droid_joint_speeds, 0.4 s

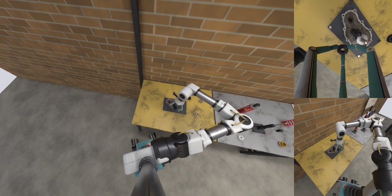R joints 43 95 -48 121 -91 82 -50, 340 -397 132, 0 0 -100, -20 -98 0, 32, tips 0 -23 199, 19 11 199, -19 11 199. Torso joints 346. Base. Camera 70 -27 1071, 43 -12 -89, -27 -96 -1

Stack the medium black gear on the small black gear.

[0.07, -0.26, 0.11, -0.37, -0.10, 0.23, 0.00, 0.90, 0.000, 0.000, 0.000, 0.000, 0.000, 0.000, 0.000, 0.000, 0.000, 0.000, 0.000, 0.000, 0.000]
